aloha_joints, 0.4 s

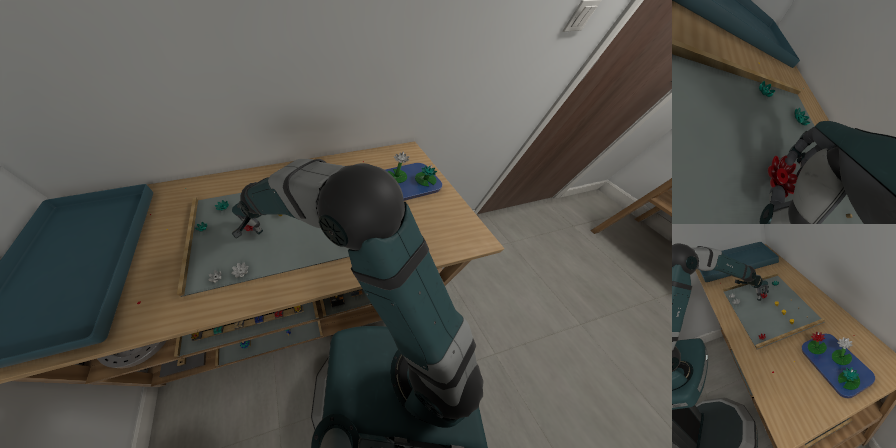R joints -53 33 97 14 -5, 427 505 16, 4 -3 -100, 55 83 0, 20, tips 17 23 106, 17 71 108, 6 44 64. Torso joints 492. Camera 14 181 615, 60 6 -80, 10 -99 0
[-0.923, 0.567, 1.691, 0.239, -0.081, 0.20, 0.017, 0.023, 0.106, 0.017, 0.071, 0.108, 0.006, 0.044, 0.064, 0.492]

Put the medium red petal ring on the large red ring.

[-0.923, 0.534, 1.678, 0.286, -0.081, 0.05, 0.017, 0.027, 0.105, 0.018, 0.065, 0.106, 0.006, 0.045, 0.063, 0.492]
